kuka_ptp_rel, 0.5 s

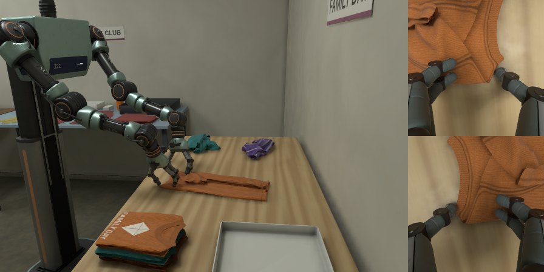R joints 31 -10 44 11 -66 0, 588 -62 23, 13 33 -94, 99 0 14, 57, tips 0 -38 146, 12 36 146, -12 37 147. L joints 33 -10 41 11 -65 0, 593 62 22, 13 -32 -94, -99 0 -14, 57, tips 0 38 145, 12 -36 147, -12 -36 146. Torso joints 856. Base. Camera 1145 -1145 565, -32 90 -28, 94 33 -3

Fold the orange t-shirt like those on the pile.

R: PTP_REL {A1 1.21, A2 0.17, A3 -2.69, A4 0.62, A5 1.70, A6 -0.51}
R: GRIP(40.7)
R: SET_thumb({thumb_x 0.0, thumb_y 12.5, thumb_z -2.3})
R: SET_index({index_x 0.0, index_y -9.4, index_z -1.0})
R: SET_middle({middle_x 0.0, middle_y -8.5, middle_z -1.1})
L: PTP_REL {A1 1.22, A2 0.10, A3 -2.62, A4 0.11, A5 1.61, A6 -0.31}
L: GRIP(44.7)
L: SET_thumb({thumb_x 0.0, thumb_y -9.1, thumb_z -1.3})
L: SET_index({index_x 0.0, index_y 7.4, index_z -1.0})
L: SET_middle({middle_x 0.0, middle_y 7.3, middle_z -1.0})
